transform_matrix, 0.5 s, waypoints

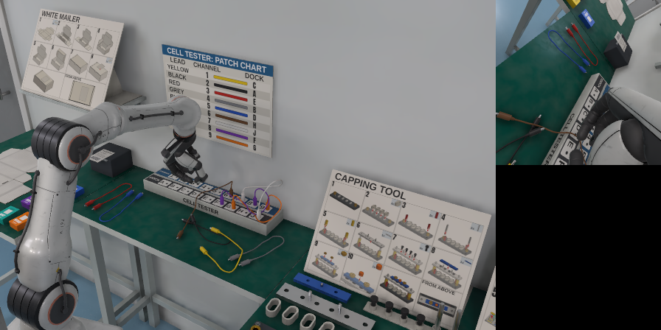R 665 -123 138, 19 -43 -88, 40 85 -33, 7, tips 24 46 155, 25 87 157, 9 61 105, -14 57 94, -30 56 85. Base. Camera -620 -691 983, 83 26 -49, 29 -96 -1
matrix: -0.898 0.398 0.187 0.665 0.289 0.855 -0.431 -0.123 -0.332 -0.333 -0.883 0.138; gripper: 0.007; thumb: 0.024 0.046 0.155; index: 0.025 0.087 0.157; middle: 0.009 0.061 0.105; ring: -0.014 0.057 0.094; little: -0.030 0.056 0.085
base: 0.000 0.000 0.000

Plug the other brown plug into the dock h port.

matrix: -0.976 0.178 -0.127 0.612 0.187 0.980 -0.061 -0.113 0.114 -0.083 -0.990 0.105; gripper: 0.008; thumb: 0.025 0.046 0.155; middle: 0.009 0.062 0.105; little: -0.030 0.056 0.084
base: -0.001 -0.001 0.000
